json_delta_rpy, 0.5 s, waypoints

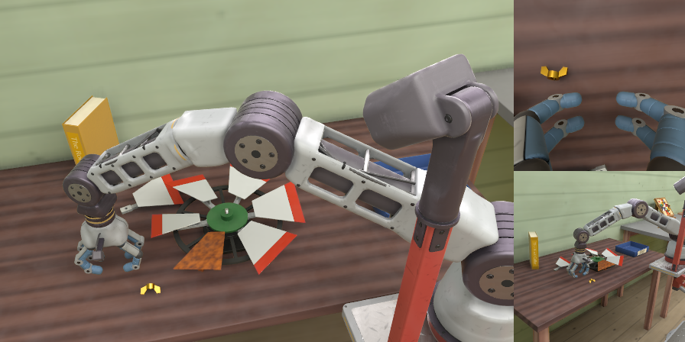R 624 667 47, 2 3 -100, 8 100 3, 44, tips 18 -30 131, 18 30 130, -18 30 131, -18 -30 131. Base. Camera -147 470 884, 77 -13 -63, -20 -98 -4

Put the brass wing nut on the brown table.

{"arm": {"position": {"x": -32.4, "y": -23.6, "z": 9.5}, "rotation": {"roll": -0.7, "pitch": 1.5, "yaw": -46.6}, "thumb": {"thumb_x": 0.0, "thumb_y": 0.2, "thumb_z": 0.6}, "index": {"index_x": 0.0, "index_y": 0.0, "index_z": -0.3}, "middle": {"middle_x": 0.0, "middle_y": 0.0, "middle_z": -0.2}, "ring": {"ring_x": 0.0, "ring_y": 0.0, "ring_z": -0.4}}, "base": {"forward": 0.0, "left": -0.1, "turn_left": 0.0}}
